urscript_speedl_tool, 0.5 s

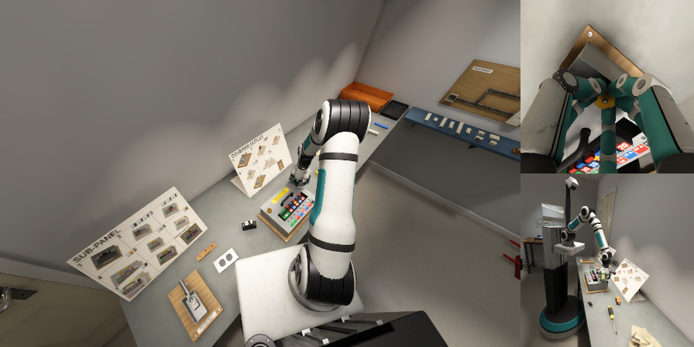R 215 808 591, -1 100 1, 52 1 -85, 19, tips 0 -15 144, 13 -2 144, 10 13 145, -11 18 146, -11 -14 143. Base. Camera 921, 0 77 64, 100 0 0

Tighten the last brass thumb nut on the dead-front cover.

speedl(in_tool([0.000, 0.001, 0.000, 0.00, 0.00, 0.05]), a=5)
rq_move(248)
set_thumb([-0.002, -0.001, 0.003])
set_index([0.006, -0.008, 0.008])
set_middle([0.006, 0.005, 0.007])
set_ring([0.000, 0.003, 0.003])
set_little([0.003, -0.004, -0.001])
set_base([0.000, 0.000, 0.000])
